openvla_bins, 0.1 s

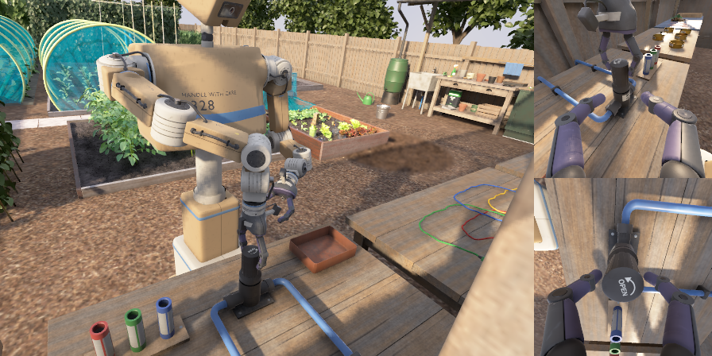R -42 214 839, -6 90 43, 57 39 -73, 62, tips 0 -39 146, 0 39 147. L 12 118 954, -39 66 -64, -92 -22 33, 52, tips 0 35 146, 0 -34 147. Base. Camera 730, 6 -90 -44

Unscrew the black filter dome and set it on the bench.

128 128 128 126 145 136 107 128 130 128 128 126 128 128 128 128 128 128 128 106 128 128 128 128 128 128 128 128 128
